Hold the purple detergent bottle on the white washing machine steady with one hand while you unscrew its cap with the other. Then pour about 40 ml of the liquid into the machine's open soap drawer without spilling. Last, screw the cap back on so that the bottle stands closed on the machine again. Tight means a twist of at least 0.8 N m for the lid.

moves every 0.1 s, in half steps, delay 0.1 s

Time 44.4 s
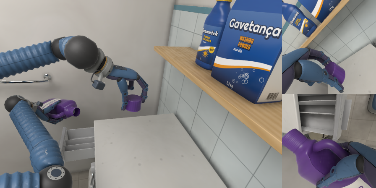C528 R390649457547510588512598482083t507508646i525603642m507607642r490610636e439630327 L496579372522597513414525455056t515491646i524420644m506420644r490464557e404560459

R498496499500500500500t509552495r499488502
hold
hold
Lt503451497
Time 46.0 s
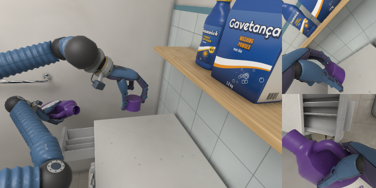C528 R390650458548510587518596479082t505508646i525603642m507607642r491611636e438628330 L496579372522597513414525455054t514490646i524421643m506421644r490464557e404560459

hold
hold
hold
hold
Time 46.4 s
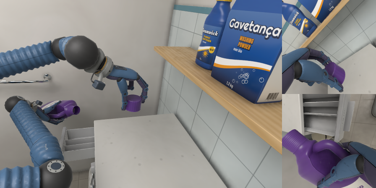C528 R390650458548510587518596479082t505508646i525603642m507608642r491611636e438628330 L496579372522597513414525455054t514490646i524421643m506421644r490464557e404560459

hold
hold
hold
hold
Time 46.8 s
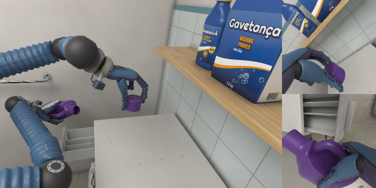C528 R390650458548510587518596479082t505508646i525603642m507608642r491611636e438628330 L496579372522597513414525455054t514490646i524421643m506421644r490464557e404560459

hold
hold
hold
hold
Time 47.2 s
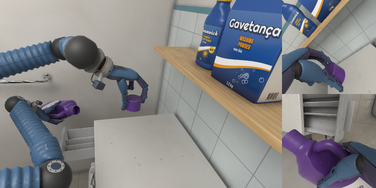C528 R390650458548510587518596479082t505508646i525603642m507608642r491611636e438628330 L496579372522597513414525455054t514490646i524421643m506421644r490464557e404560459

hold
hold
hold
hold
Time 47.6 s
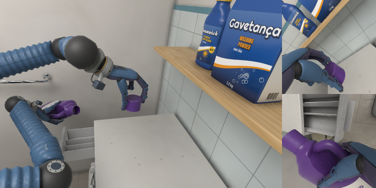C528 R390650458548510587518596479082t505508646i525603642m507608642r491611636e438628330 L496579372522597513414525455054t514490646i524421643m506421644r490464557e404560459

hold
hold
hold
hold
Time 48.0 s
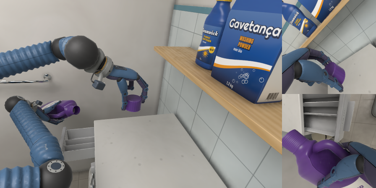C528 R390650458548510587518596479082t505508646i525603642m507608642r491611636e438628330 L496579372522597513414525455054t514490646i524421643m506421644r490464557e404560459

hold
hold
hold
hold
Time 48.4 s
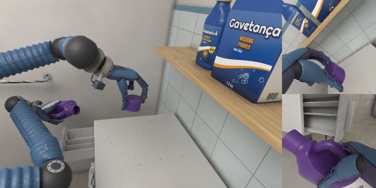C528 R390650458548510587518596479082t505508646i525603642m507608642r491611636e438628330 L496579372522597513414525455054t514490646i524421643m506421644r490464557e404560459

hold
hold
hold
hold
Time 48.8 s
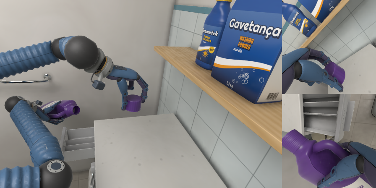C528 R390650458548510587518596479082t505508646i525603642m507608642r491611636e438628330 L496579372522597513414525455054t514490646i524421643m506421644r490464557e404560459

hold
hold
hold
hold
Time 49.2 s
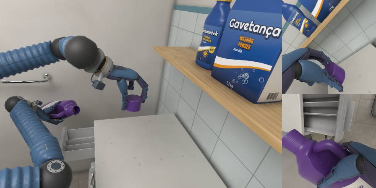C528 R390650458548510587518596479082t505508646i525603642m507608642r491611636e438628330 L496579372522597513414525455054t514490646i524421643m506421644r490464557e404560459

hold
hold
hold
hold
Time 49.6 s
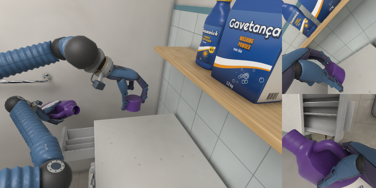C528 R390650458548510587518596479082t505508646i525603642m507608642r491611636e438628330 L496579372522597513414525455054t514490646i524421643m506421644r490464557e404560459

hold
hold
hold
hold
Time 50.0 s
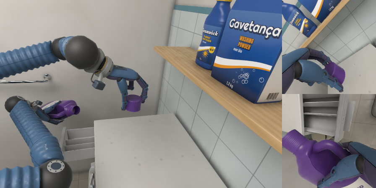C528 R390650458548510587518596479082t505508646i525603642m507608642r491611636e438628330 L496579372522597513414525455054t514490646i524421643m506421644r490464557e404560459

hold
hold
hold
hold
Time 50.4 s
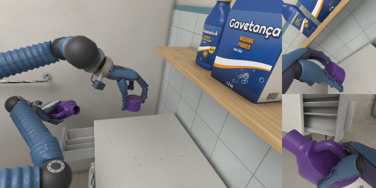C528 R390650458548510587518596479082t505508646i525603642m507608642r491611636e438628330 L496579372522597513414525455054t514490646i524421643m506421644r490464557e404560459

hold
hold
hold
hold
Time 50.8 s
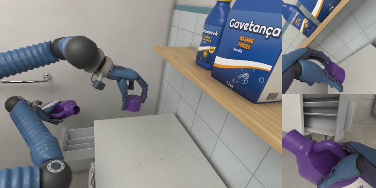C528 R390650458548510587518596479082t505508646i525603642m507608642r491611636e438628330 L496579372522597513414525455054t514490646i524421643m506421644r490464557e404560459

R501490492505500510500
R502486488509500516500
R506482485512500520500
R507480481513500522500
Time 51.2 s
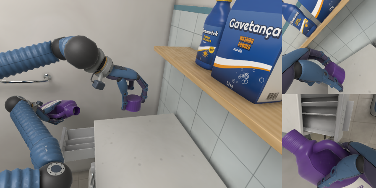C528 R391650457547511587514597481082t505508646i525603642m507608642r491611636e439630327 L496579372522597513414525455054t514490646i524421643m506421644r490464557e404560459

R508482479512500524500
R507482481512500524500e508520462
R506484485510500519500e508514469
R506482490509500516500e506512474
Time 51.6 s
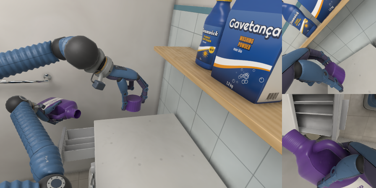C528 R392648453546511588500599488082t505508646i525603642m507608642r491611636e441634320 L496579372522597513414525456054t514490646i524421643m506421644r490464557e404560459

R502486494e500518483
R500488496505500508500
hold
R499492497
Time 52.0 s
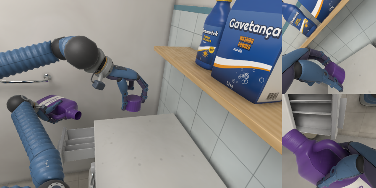C528 R393646452545511588493599491082t507508646i525603642m507608642r491611636e441636317 L496579372522597513414525456054t514490646i524421643m506421644r490464557e404560459

R499492497
hold
hold
hold
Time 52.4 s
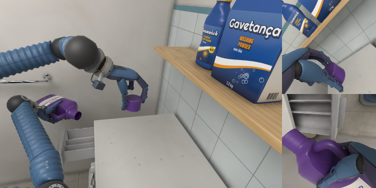C528 R393646452545511588493599492082t507508646i525603642m507608642r491611636e441636317 L496579372522597513414525455054t514490646i524421643m506421644r490464557e404560459

hold
hold
hold
hold
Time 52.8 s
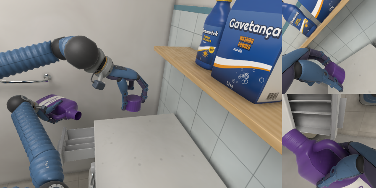C528 R393646452545511588493599492082t507508646i525603642m507608642r491611636e441636317 L496579372522597513414525455054t514490646i524421643m506421644r490464557e404560459

hold
hold
hold
hold
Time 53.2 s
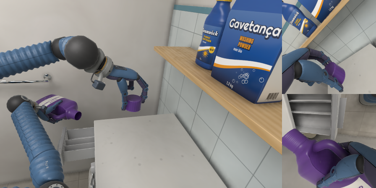C528 R393646452545511588493599492082t507508646i525603642m507608642r491611636e441636317 L496579372522597513414525455054t514490646i524421643m506421644r490464557e404560459

hold
hold
hold
hold
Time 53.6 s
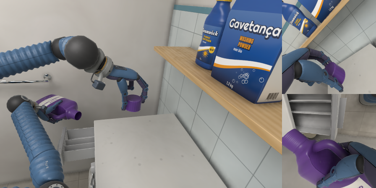C528 R393646452545511588493599492082t507508646i525603642m507608642r491611636e441636317 L496579372522597513414525455054t514490646i524421643m506421644r490464557e404560459

hold
hold
hold
hold
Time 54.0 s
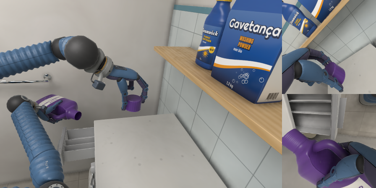C528 R393646452545511588493599492082t507508646i525603642m507608642r491611636e441636317 L496579372522597513414525455054t514490646i524421643m506421644r490464557e404560459

hold
hold
hold
hold
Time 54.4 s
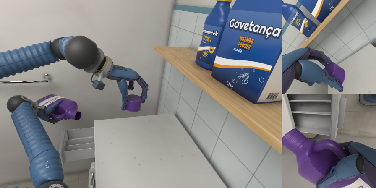C528 R393646452545511588493599492082t507508646i525603642m507608642r491611636e441636317 L496579372522597513414525455054t514490646i524421643m506421644r490464557e404560459

hold
hold
hold
hold
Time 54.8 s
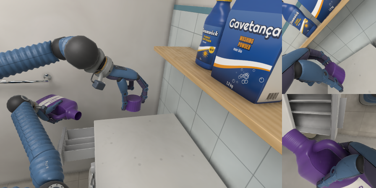C528 R393646452545511588493599492082t507508646i525603642m507608642r491611636e441636317 L496579372522597513414525455054t514490646i524421643m506421644r490464557e404560459

hold
hold
hold
hold
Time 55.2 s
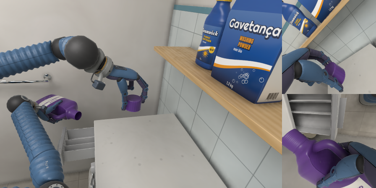C528 R393646452545511588493599492082t507508646i525603642m507608642r491611636e441636317 L496579372522597513414525455054t514490646i524421643m506421644r490464557e404560459

hold
hold
hold
hold
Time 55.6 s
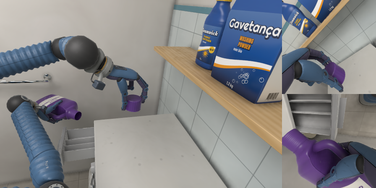C528 R393646452545511588493599492082t507508646i525603642m507608642r491611636e441636317 L496579372522597513414525455054t514490646i524421643m506421644r490464557e404560459

hold
hold
hold
hold
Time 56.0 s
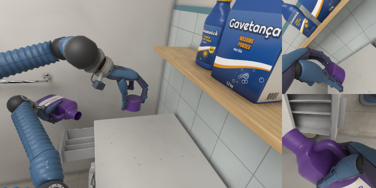C528 R393646452545511588493599492082t507508646i525603642m507608642r491611636e441636317 L496579372522597513414525455054t514490646i524421643m506421644r490464557e404560459

hold
hold
hold
hold
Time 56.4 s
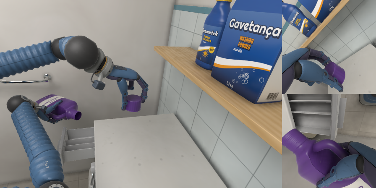C528 R393646452545511588493599492082t507508646i525603642m507608642r491611636e441636317 L496579372522597513414525455054t514490646i524421643m506421644r490464557e404560459

hold
hold
hold
hold
